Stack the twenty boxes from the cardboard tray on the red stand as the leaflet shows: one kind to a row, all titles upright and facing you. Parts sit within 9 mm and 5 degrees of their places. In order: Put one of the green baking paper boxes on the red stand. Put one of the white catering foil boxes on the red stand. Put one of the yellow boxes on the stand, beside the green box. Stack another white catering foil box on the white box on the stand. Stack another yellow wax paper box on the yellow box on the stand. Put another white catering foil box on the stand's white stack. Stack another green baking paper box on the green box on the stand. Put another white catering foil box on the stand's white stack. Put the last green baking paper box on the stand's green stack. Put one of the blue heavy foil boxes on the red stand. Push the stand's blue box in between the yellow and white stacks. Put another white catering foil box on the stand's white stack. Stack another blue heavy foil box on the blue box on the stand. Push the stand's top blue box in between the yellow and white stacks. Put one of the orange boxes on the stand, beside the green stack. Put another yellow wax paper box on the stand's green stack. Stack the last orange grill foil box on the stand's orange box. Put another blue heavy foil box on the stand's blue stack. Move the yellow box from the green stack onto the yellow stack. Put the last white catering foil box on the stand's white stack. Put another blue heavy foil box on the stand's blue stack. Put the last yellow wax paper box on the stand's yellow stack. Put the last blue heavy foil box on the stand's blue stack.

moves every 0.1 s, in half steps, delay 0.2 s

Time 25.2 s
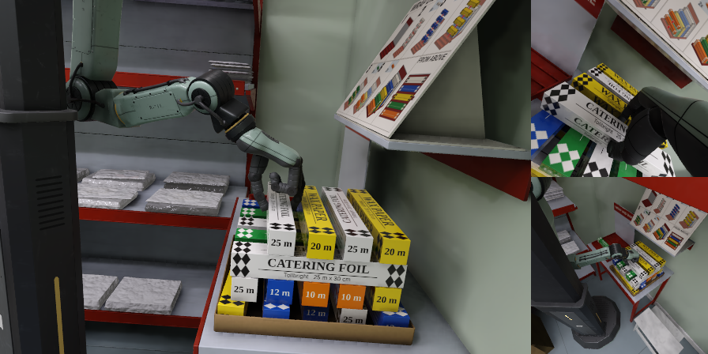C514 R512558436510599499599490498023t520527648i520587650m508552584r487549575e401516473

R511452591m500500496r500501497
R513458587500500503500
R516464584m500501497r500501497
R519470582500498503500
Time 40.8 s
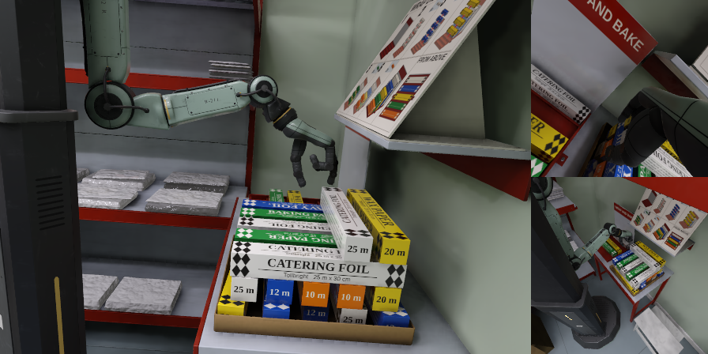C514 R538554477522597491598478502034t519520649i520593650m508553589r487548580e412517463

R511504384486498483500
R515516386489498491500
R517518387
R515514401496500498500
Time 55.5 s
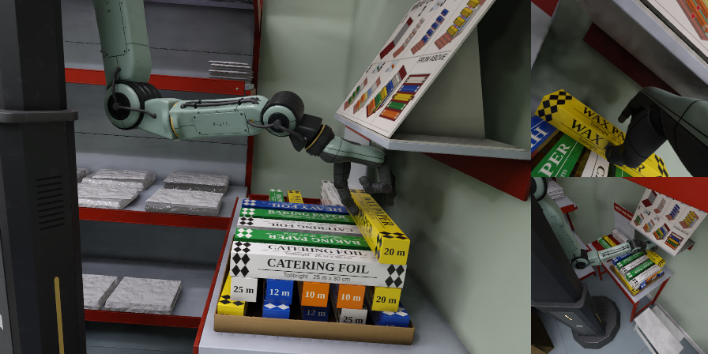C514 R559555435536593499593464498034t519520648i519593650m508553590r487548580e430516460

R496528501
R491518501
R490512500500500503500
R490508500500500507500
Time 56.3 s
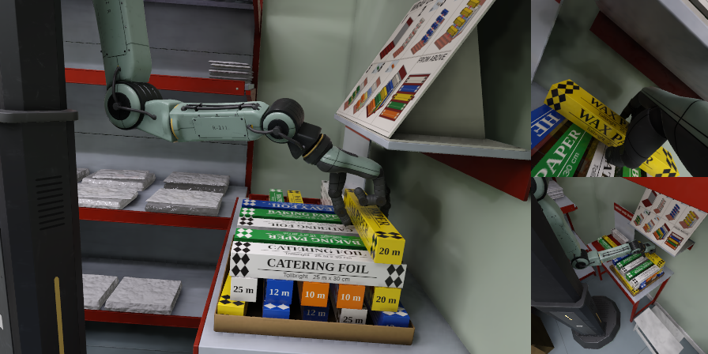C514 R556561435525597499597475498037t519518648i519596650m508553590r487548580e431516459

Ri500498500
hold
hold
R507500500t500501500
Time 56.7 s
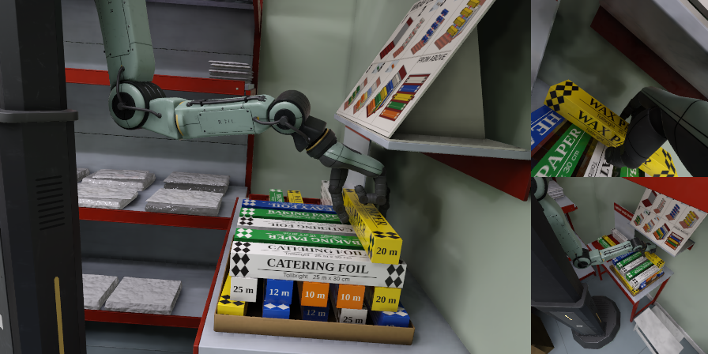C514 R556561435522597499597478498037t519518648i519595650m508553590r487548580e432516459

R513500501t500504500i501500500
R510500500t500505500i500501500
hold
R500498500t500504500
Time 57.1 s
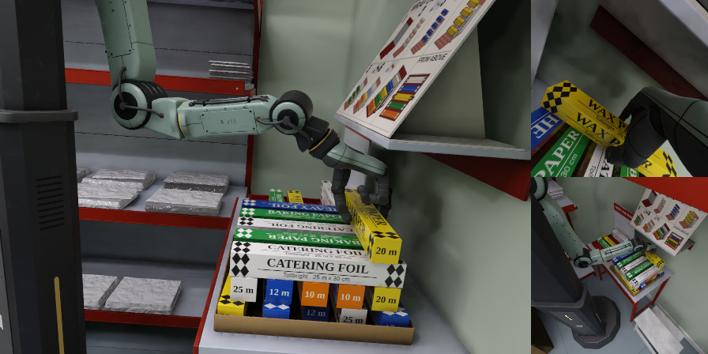C514 R558561435522597499597478498034t519521648i520594650m508553590r487548580e434516459

hold
Rt500499500
Rt500503500i500495500m500500499r500500499
Rt501509499i501489499m500500496r500500497
Rt501516498i502484498r500500496
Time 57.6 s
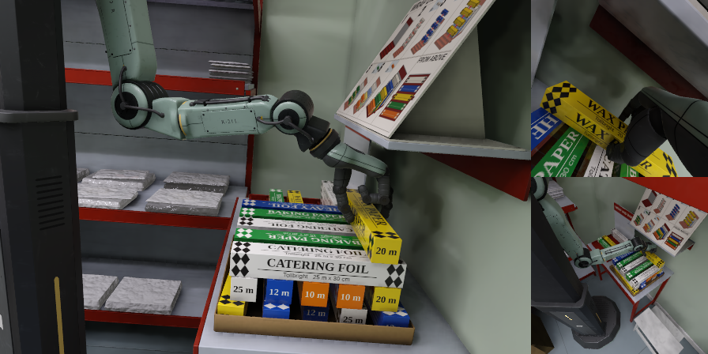C514 R558561435522597499597478498032t519523649i519595650m508553590r487548580e434516459

Rt501514497i502487498m500500496r500500496
R500498500t501516497i502485498m500500496r500500496
R498484504i502485497m500500496r500500497
R493472515m500500496r500500497
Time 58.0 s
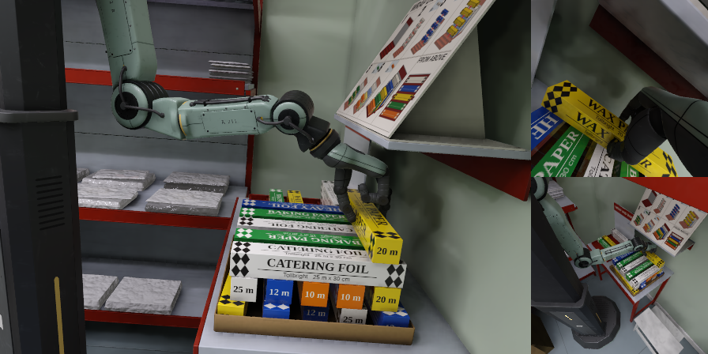C514 R558561435522597499597478498024t520527648i520588650m508553585r487548575e434516459

R480474544t501517497i501485497m500500496r500501497
R465484574r500501497
R457488597m500500497r500501497
R456488610501500502500m500501497r500501498
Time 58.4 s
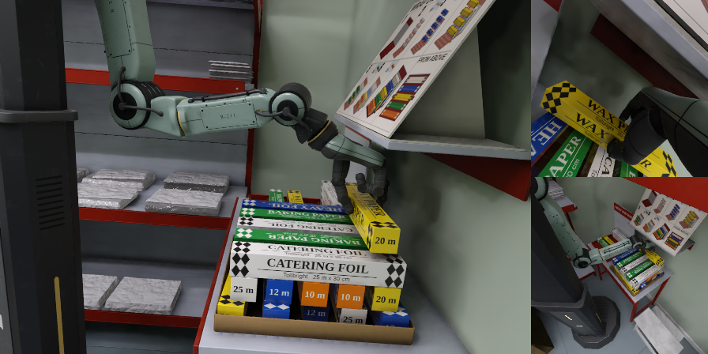C514 R556557439522597499597478498024t520527649i520587650m508553580r487548572e431516460

R459490615
R465492616500498503500m500501498r500502499
R471492617501498504500
R476492618501500504500
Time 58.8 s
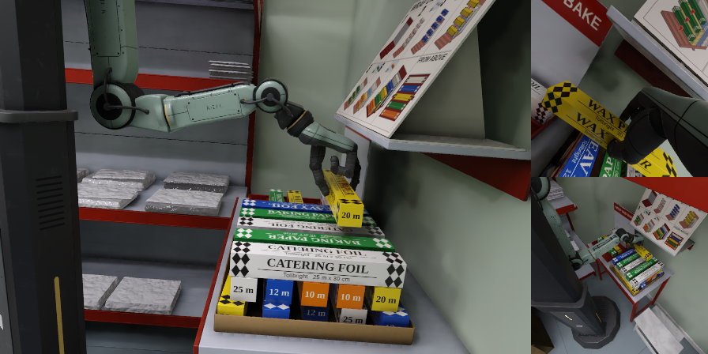C514 R545554466522598499598478498024t520527649i519587650m508554576r487550569e417517464

R483498620
R490502623500498503500
R493510621501498502500
R493520618502498499500
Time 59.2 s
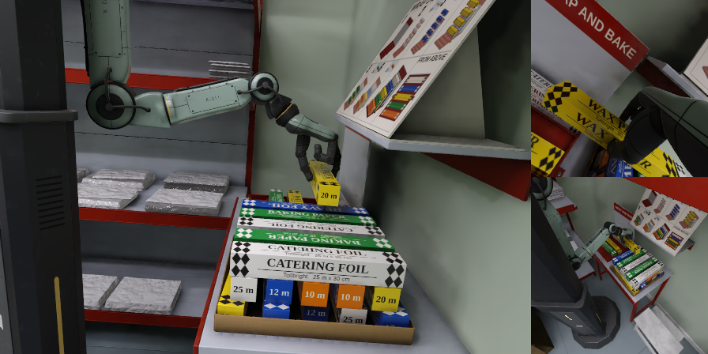C514 R540553492520598498598480498024t520527649i519587650m508554576r487551568e419517465

R488536614502498496500
R483548610
R479562601503500498500
R476568591503500498500
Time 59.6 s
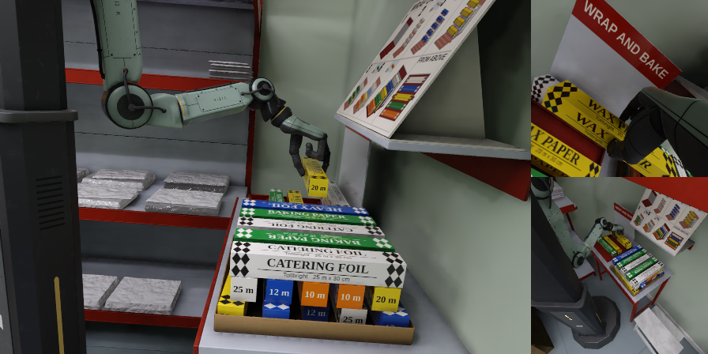C514 R538560518521598497598479499024t520527649i519587650m508554576r487551568e425517469

R477564571
R484548550
R491526526503498500500
R496508508
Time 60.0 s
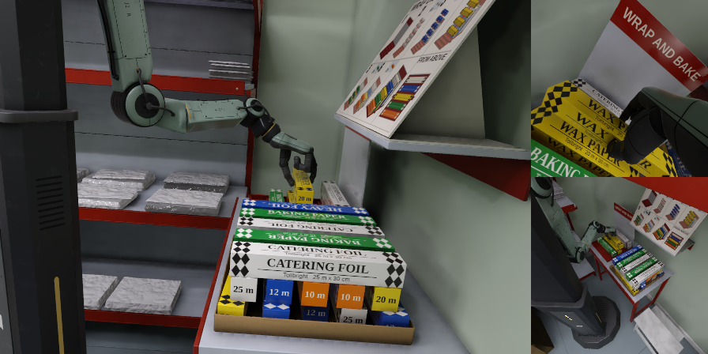C514 R533574536522597498597478498024t520527649i519587650m508554576r487551568e428516475

hold
hold
hold
hold
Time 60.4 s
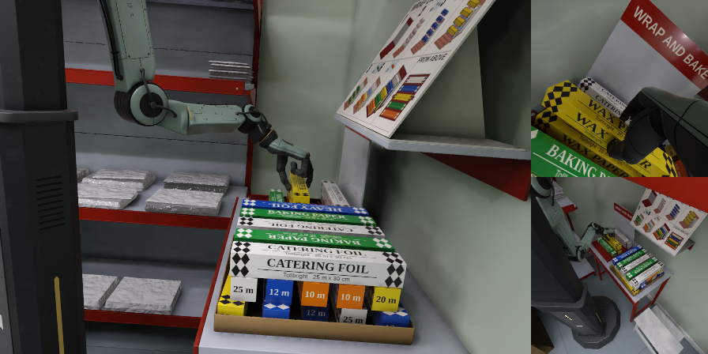C514 R532576538522597499597478498024t520527649i519587650m508554576r487551568e429516475

R502504499501500504500
R503512498501498509500
R502520499
R502524499
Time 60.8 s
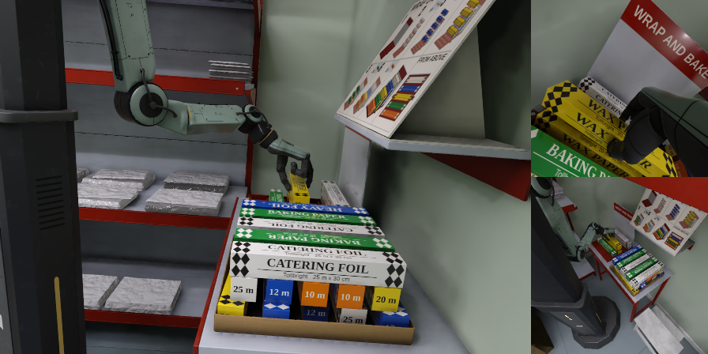C514 R532576538521598500598479499024t520527649i519587650m508554576r487551568e429516475

R500520500
R500514500
R500506500
R500500500
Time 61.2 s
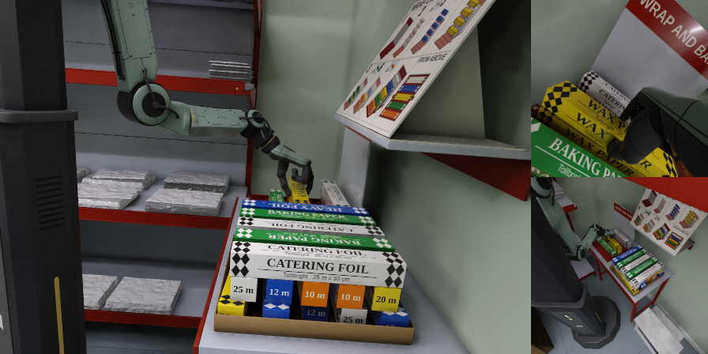C514 R533581538518598500598482499024t520527649i519587650m508554576r487551568e430516476

hold
hold
R500502500t500509498i501493499
Rt500499500i500499500
Ri500501500
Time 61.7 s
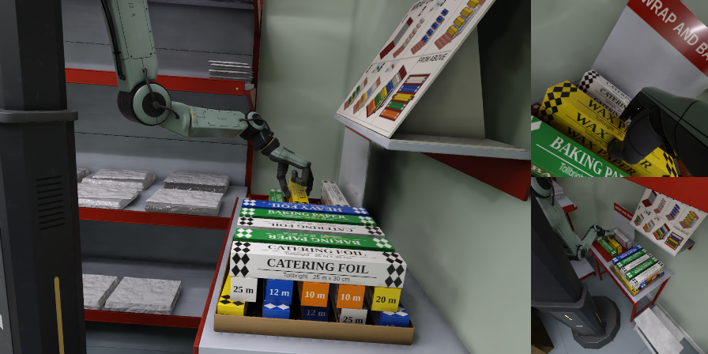C514 R533583538519598500598481499025t520527649i519587650m508554576r487551568e430516476

hold
Rt501500500i500501500
R500498500t500499500i500501500
R500482500t500495500i500505500m500500501r500500501
R500466500t500492499i500507500m500499506r500498505
R500458500t500494500i500505500m500499507r500499506
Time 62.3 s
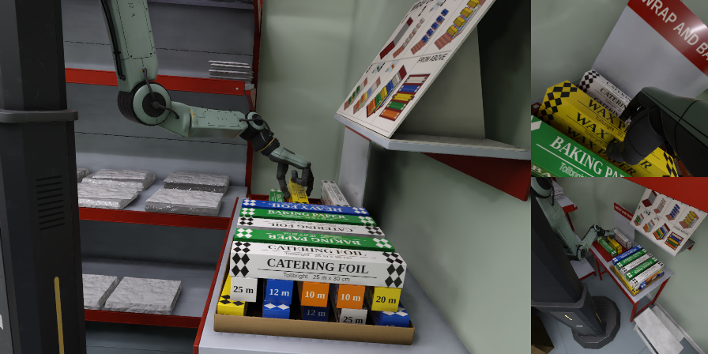C514 R533583538518598500598482499028t520524649i519589650m508554576r487551568e430516476

R499460496t500498500i500501500m500500507r500499506
R504466482498492504500i500498500m500500507r500499506
R507476465496484505500m500499506r500498505
R505480445495480506500m500499505r500499504
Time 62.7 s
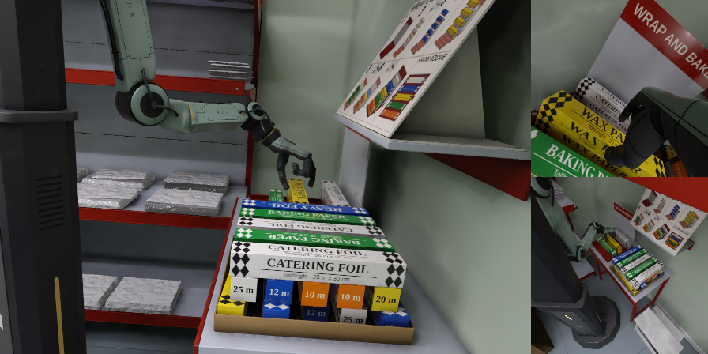C514 R533574538519598500598481499037t520518649i519595650m508553582r487550574e429516475

R502480430494478509500
R500482424494476512500
R496484422494476512500
R493486419494476512500
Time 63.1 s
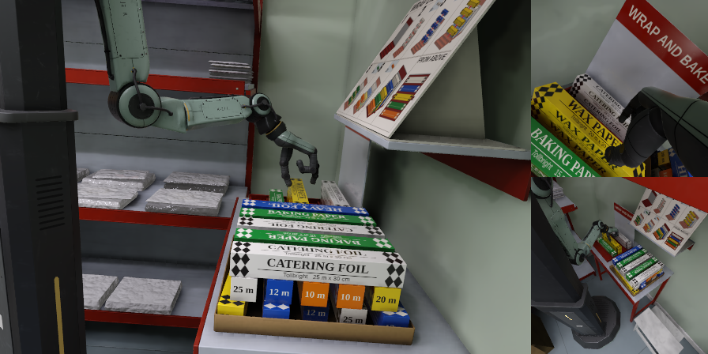C514 R533569524512599499598488517035t520518649i519593650m508552589r487549579e425517469

R495486417494476512500
R494486413494474512500
R493486407497474512500
R492486403497472512500
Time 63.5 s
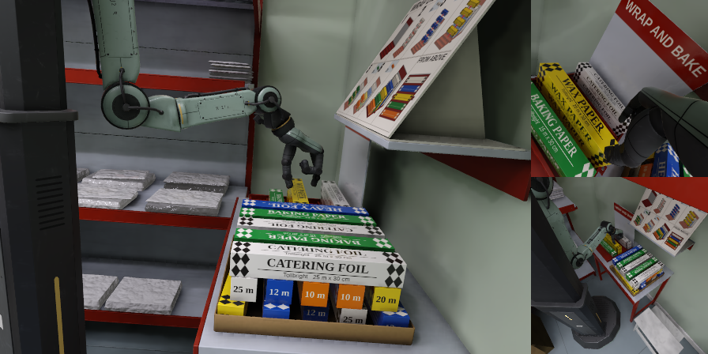C514 R532565506504600496594498535035t520518649i519593650m508552589r487549579e422517466

R492488400498470511500
R494488396500470510500
R493490394501470509500
R493492390503468508500
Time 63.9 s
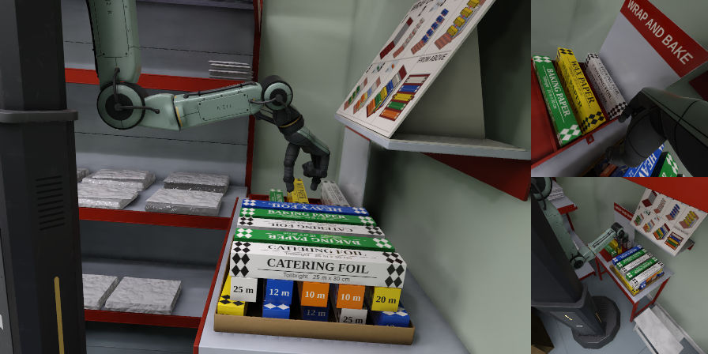C514 R530562484497600496583505555035t520518649i519593650m508552589r487549579e425517464

R493492387502468506500
R495492383503466500500
R494494379503462498500
R495496376503460493500
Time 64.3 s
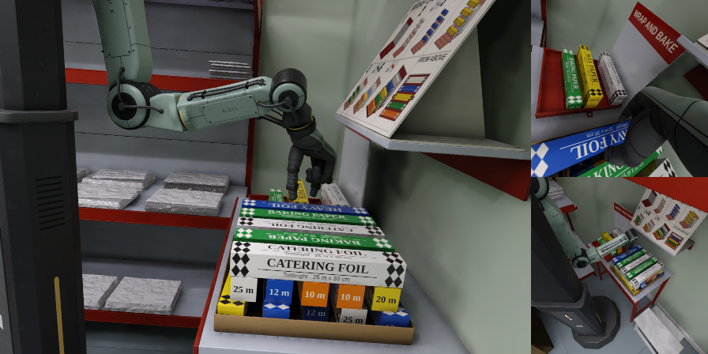C514 R528560463495600497570506572035t520518649i519593650m508552589r487549579e432516461

R498496376500460490500
R498500381499460488500
R497504386497460485500
R498508391494462482500
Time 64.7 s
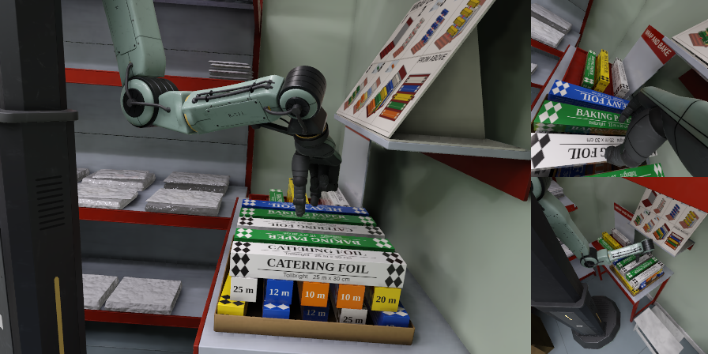C514 R528559433504600500542498591035t520518649i519593650m508552589r487549579e446511446

R500510397493462483500
R497512414491466487500
R495514435491472491500
R498512462495482496500
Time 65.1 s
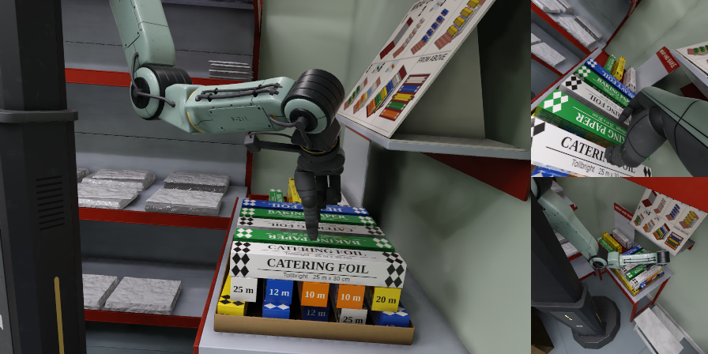C514 R528561410518598501513497599035t520518649i519593650m508552589r487549579e454505433

R500506486
hold
hold
R498502501497500500500
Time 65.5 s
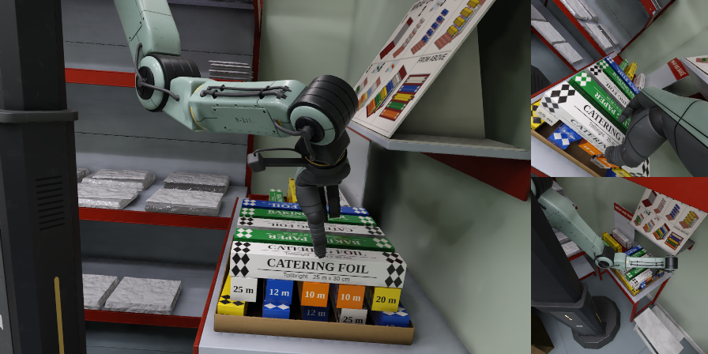C514 R528563403521598501503499600035t520518649i519593650m508552589r487549579e456503429

R500516500497498500500t500502500i500498500
R503530500498498501500t500506500i501494500m500500498r500500499
R504528495498500501500t500501500i500499500m499500500r500500501
R500518490m500500501
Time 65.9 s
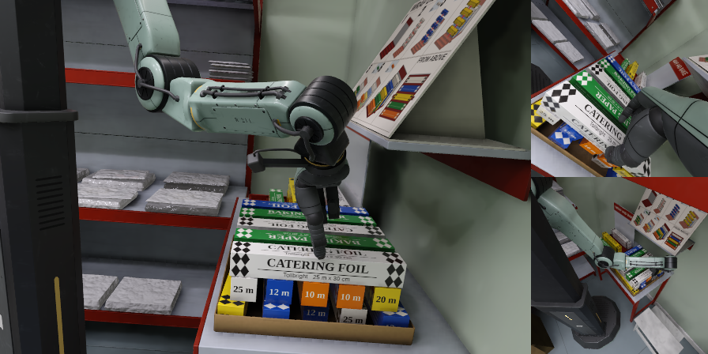C514 R528565403521598499502500600034t520519649i519592650m508552589r487549579e456503429

R498512484r500500501
R498512484
hold
R500504497
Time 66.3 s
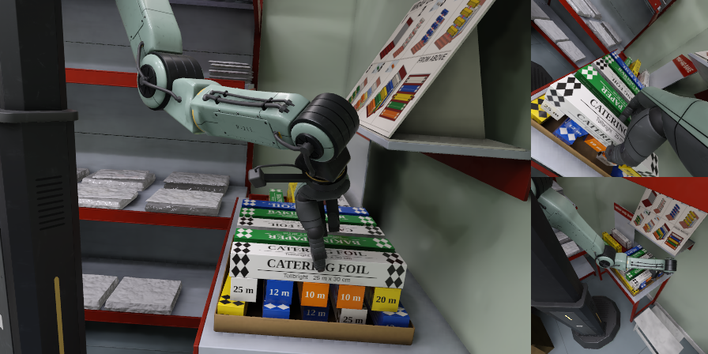C514 R528569401521598499502501600034t520520649i519594650m508552590r487549580e458501427

hold
R500500500i501497501
Rt500502500i501499500
R499500506t500506500i501500500
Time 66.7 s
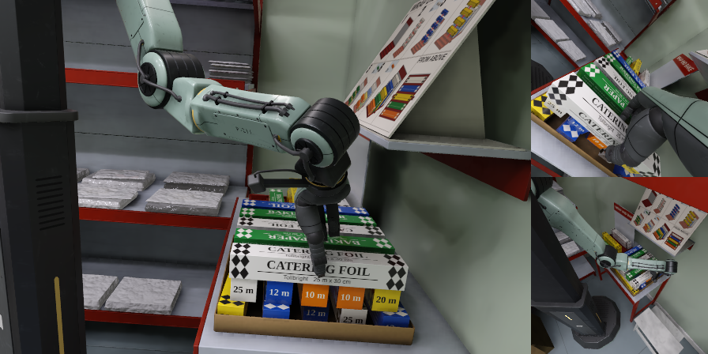C514 R528570400521598499502501600034t520520649i519594650m508552590r487549580e458501427

R500500510t500505500
Rt500505500
Rt500504500
Rt500504500
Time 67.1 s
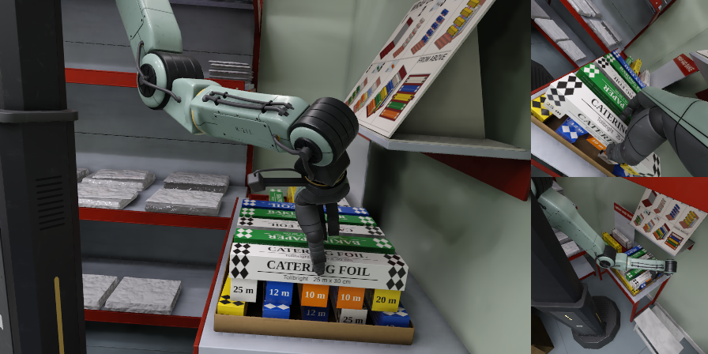C514 R528570401521598499502501600029t520525649i520593650m508552590r487549580e457502428

Rt499504500i499501500
Rt500501500i500498500m500500499r500500499
Rt500506498i500492499m500500497r500500497
Rt501512497i501486498m500499496r500500496
R501496502t501515496i501485497m500500496
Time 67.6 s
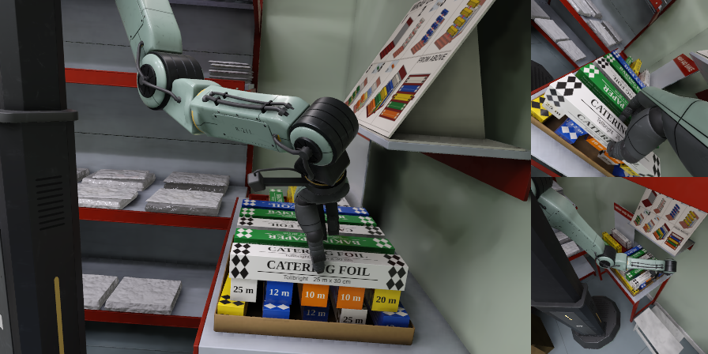C514 R528570401521598499502501600026t519527649i520593650m508552590r487549580e457502428

R504478502i502487498m500500496r500500496
R507452503500502500500t501516497i502485498m500500496
R511424509502510499500m500500496r500500497
R516404518503518498500m500500496r500501497
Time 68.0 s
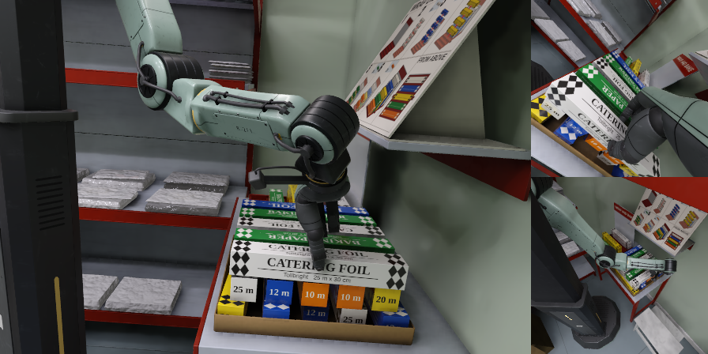C514 R529567401521598499502501600022t520530648i520589649m508552584r487549575e457502429

R509410533504524495500m500500496r500501497
R498426548505526494500
R488446565506530491500m500501497r500501497
R484462578507534490500
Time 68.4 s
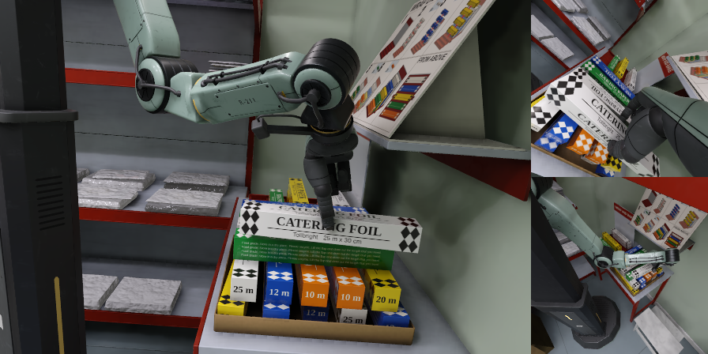C514 R531550405523597497514500599022t520530649i520589650m508552580r487550571e454505432

R483480596509534489500
R482490609511536487500m500501499r499501498
R485500616513538488500
R490506620513536488500
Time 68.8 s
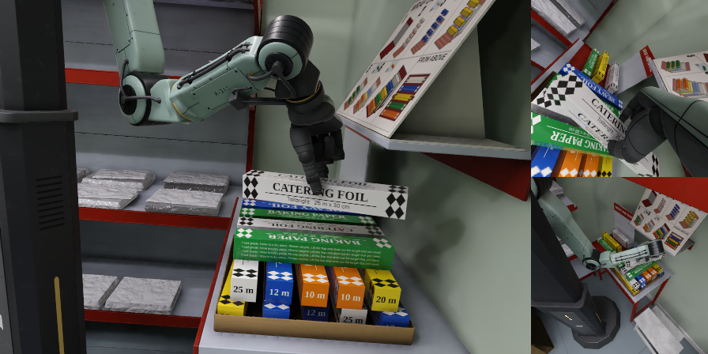C514 R528541425529596495541492591022t520530649i520589650m508553577r487551568e436515451

R498510617512534489500
R504514613513532491500
R508514605513528493500
R510514593511524495500
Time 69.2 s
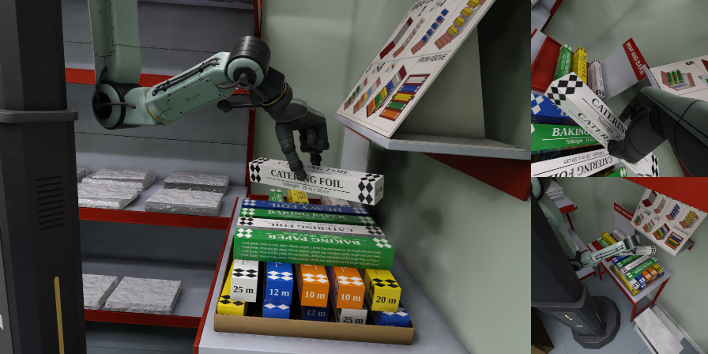C514 R527542451534594494564481575023t520530649i520589650m508554576r486551567e415517465

R513514587508522494500
R515514583508522494500
R518514580508520497500
R520514576506520498500
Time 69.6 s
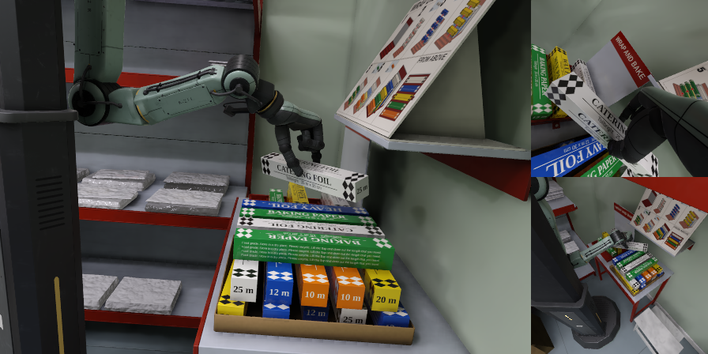C514 R529545472536593494576475560023t520530649i520589650m508554576r486551567e405516466

R521514574505518497500
R522514573503518498500
R524512571503518500500
R528512573503518500500
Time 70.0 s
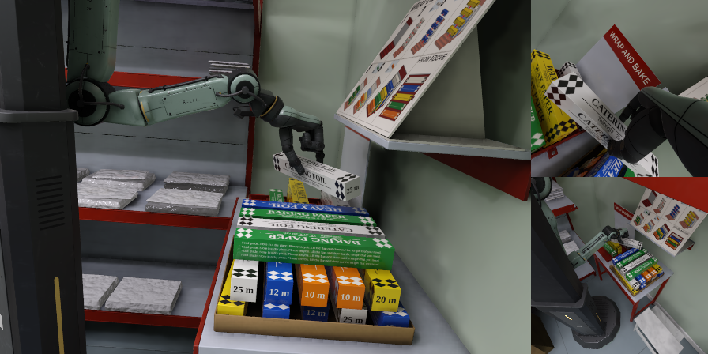C514 R533548489535593493584472546023t520530649i520589650m508554576r486551567e406517462

R530514577504518499500
R534514582504520499500
R537514586503522500500
R543516595500524500500
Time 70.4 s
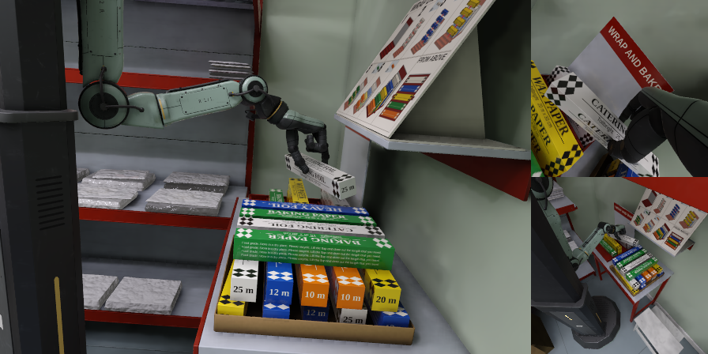C514 R539552505533594489590471532023t520530649i520589650m508554576r486551567e418517464

R549520600500526500500
R550522594500526500500
R548522581500524500500
R539524561499522498500
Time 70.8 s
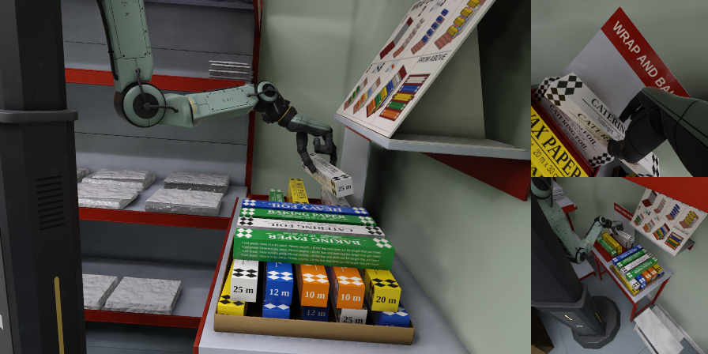C514 R549556526530594483595472514023t520530649i520589650m508554576r486551567e436514478

R527524542500518497500
R515516521502512499500
R505504507
hold
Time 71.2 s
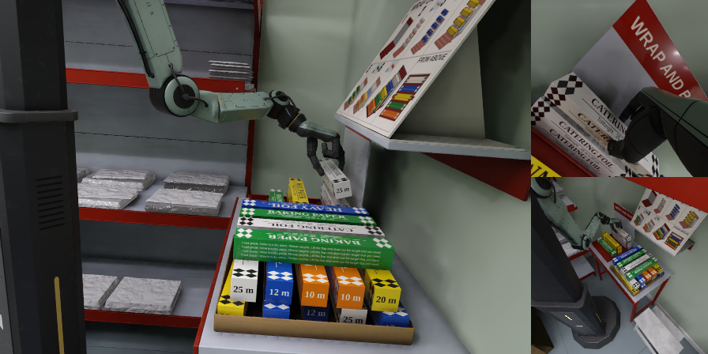C514 R557562537528593478596471501023t520530649i520589650m508554576r486551567e446510489

hold
hold
R510500500499498498500
R518504502498498497500
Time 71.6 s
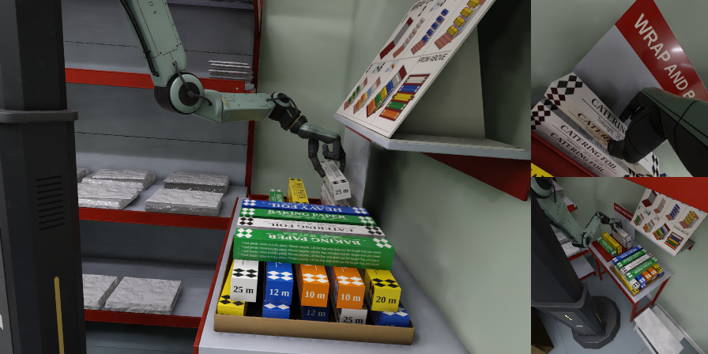C514 R557562538528593478596471499023t520530649i520589650m508554576r486551567e447509490

R514514502
R503522500
R498520501
R498514501t500515496i502484497
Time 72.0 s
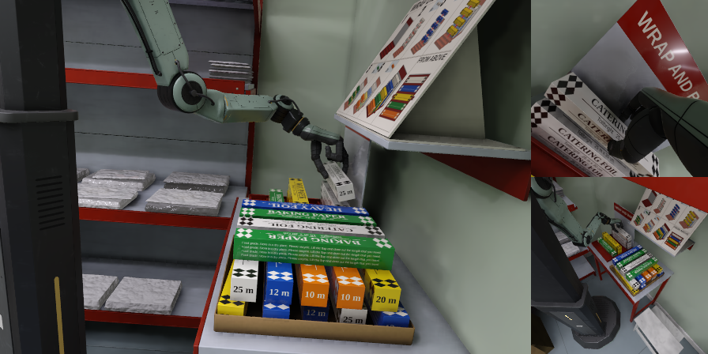C514 R560565538529593477595470500023t520530649i520589650m508554576r486551567e449508492

hold
hold
R500498500
hold
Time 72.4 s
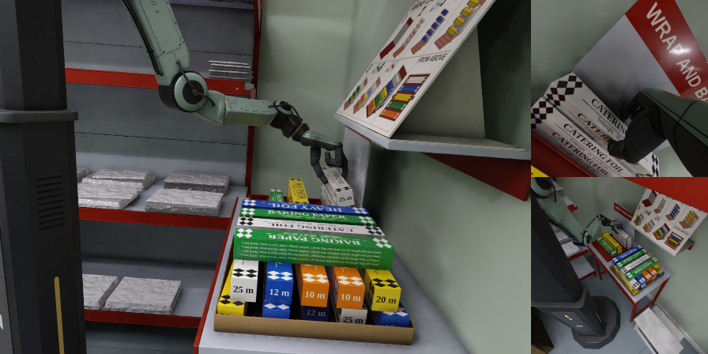C514 R560568538529593477595470500023t519529648i520589650m508554576r486551567e450508492

R500500500t500511498i501488498
Rt500504499i500496499
R499502498t500499500i500501500
hold
R500500500t500499500i500501500
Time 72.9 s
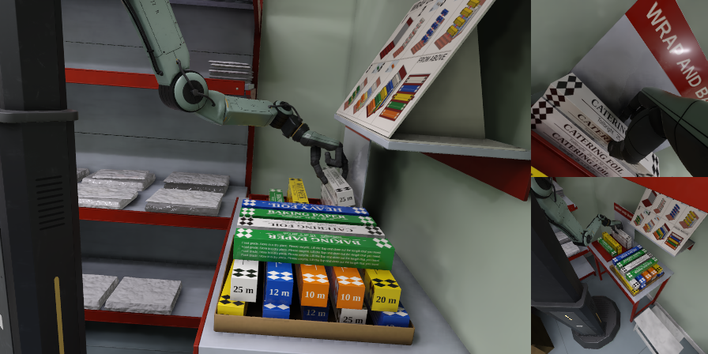C514 R560568538529593477595470500024t519528648i520590650m508554576r486551567e450508492

R502500499t500499500
R503498500t500497500i500502500
R503490500t500493500i500504500m500499504r500499504
R500480500t500493500i500504500m500500507r500499506
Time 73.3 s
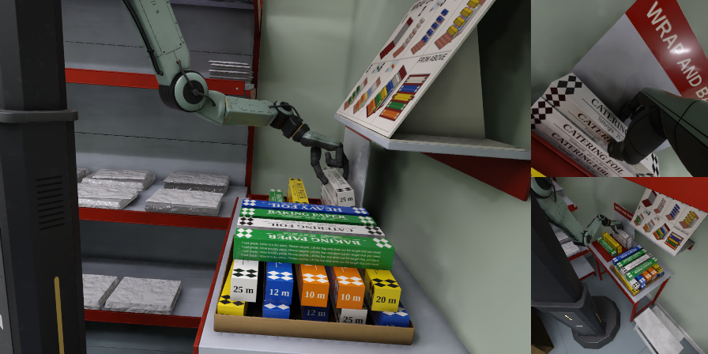C514 R561568538529593477595470500027t519527648i520592650m508554576r486551567e450508492

R499472498500502500500i500505500m500500507r500499507
R500470493m500500507r501499507
R492480469503506500500t501499500i500504500m500499506r501499506
R483492436503512500500m500499505r501499505
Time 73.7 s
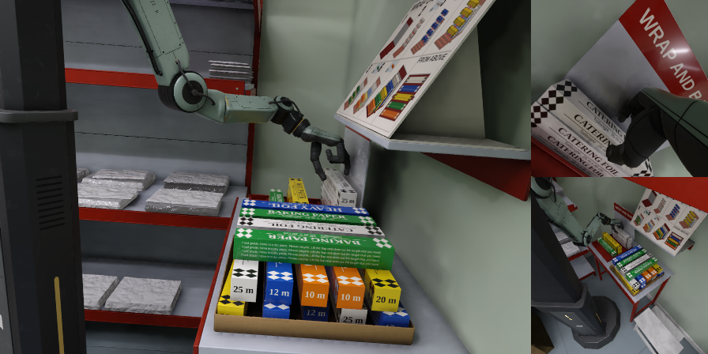C514 R560564538529593477595470499034t519521648i520594650m508554583r486550574e449508492

R471496405507518500500i500501500
R464494388510526497500i500497500
R461494380512534496500i500496500
R461494380515538497500i500496500m500500501
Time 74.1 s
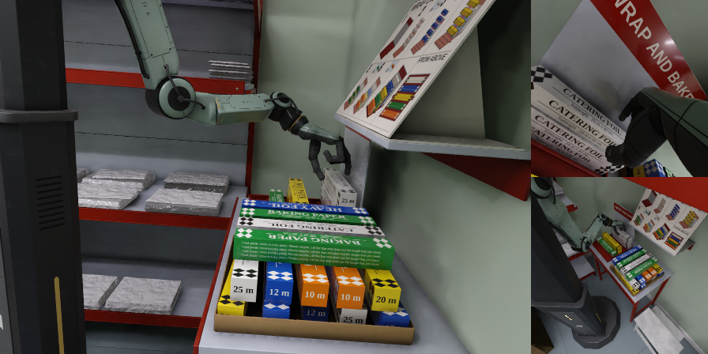C514 R555561519527594479594470485035t520520648i520597650m508552589r487549580e440513481

R461496383517542496500i500497500
R461496383517546493500
R461494380517550493500
R461494380517552493500
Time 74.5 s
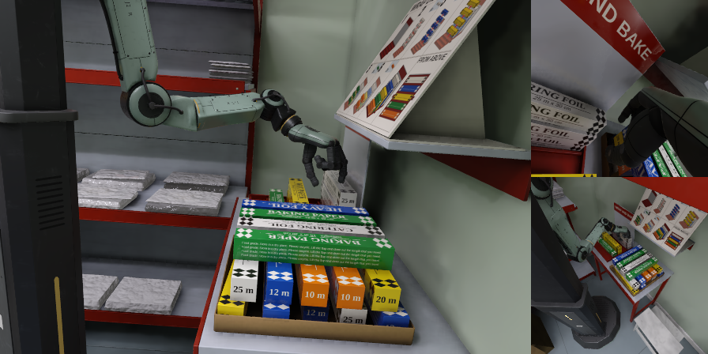C514 R547560497525595483585470457033t520520648i520593650m508552590r487549580e432516473

R463496379517552493500
R466498380517552496500
R468500380515552497500
R470502379513552498500
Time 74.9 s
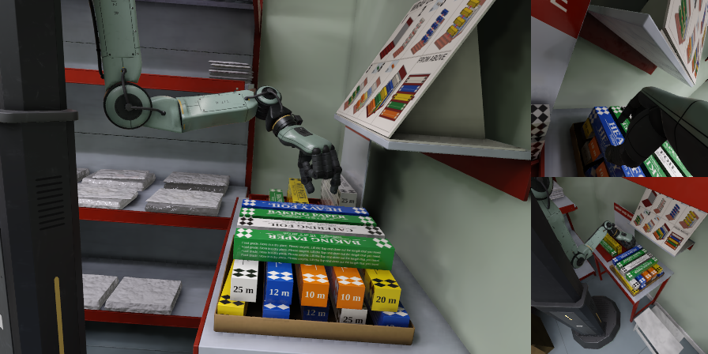C514 R538559467524596489557477421033t520520648i520593650m508552590r487549580e422517466

R472504378512550499500
R474506378510548500500
R478508380507546500500
R480512386506542498500
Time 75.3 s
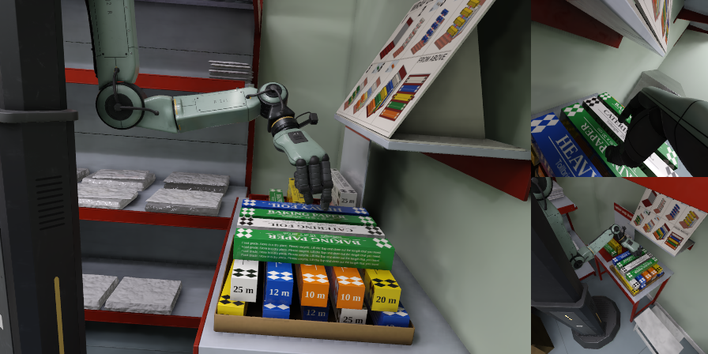C514 R532560441522597491524486404033t520520648i520593650m508552590r487549580e423517465

R485516407503532498500
R491514433500522497500
R497508465499512498500
hold
